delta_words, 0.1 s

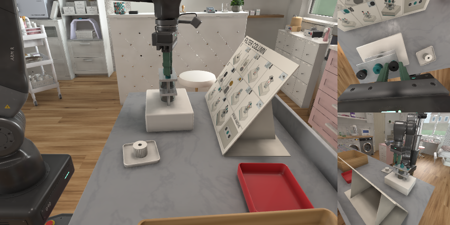R -6 214 701, 0 100 0, -16 0 -99, 27. Base. Camera 413, -1 47 88, 100 2 0

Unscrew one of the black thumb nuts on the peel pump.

R right 0 ccw 22 open 10 B500500500
